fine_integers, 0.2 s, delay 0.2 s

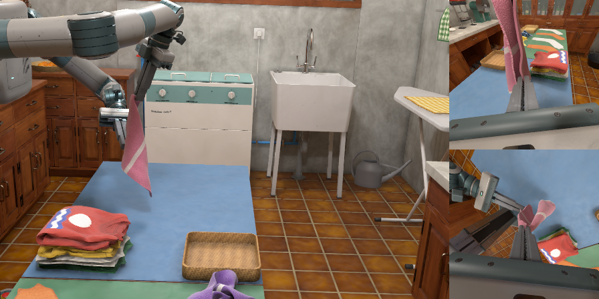R 514 -76 1161, -35 8 -93, 62 -72 -30, 3. L 459 -33 993, 31 -86 -40, -92 -37 10, 3. Base. Camera 774 -1605 1476, 0 96 -30, 100 1 3
51394,-7643,116089,-27008,-10570,4471,262,45874,-3335,99265,18454,-11555,11155,292,0,0,0

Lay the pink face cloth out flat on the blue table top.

50564,-7905,115720,-28302,-7046,3644,0,45730,-1267,100236,18716,-12863,10376,0,-1,4,5
